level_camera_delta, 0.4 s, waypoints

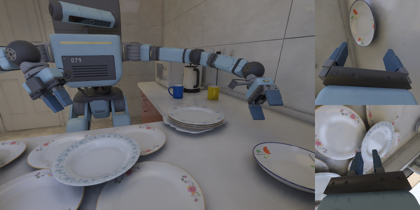R -295 141 449, 51 86 -9, 86 -51 2, 26. L 366 181 492, -6 67 -74, 6 74 66, 94. Camera 1130, 0 31 95, 100 1 0

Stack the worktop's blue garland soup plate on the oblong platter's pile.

R494554476499522453500 L500500500
